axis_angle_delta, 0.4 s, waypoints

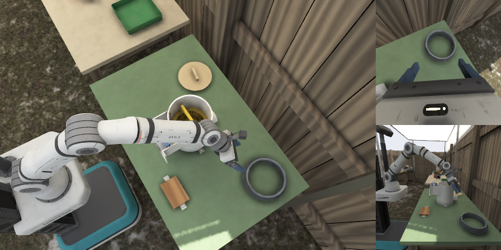R 753 -304 213, 44 -42 -79, -43 -88 22, 101. Camera 448 -445 1237, 18 32 -93, 87 -49 0

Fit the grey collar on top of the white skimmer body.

position: 9.6 -2.5 -12.3; rotation: 0.17 -0.90 0.40 25.0
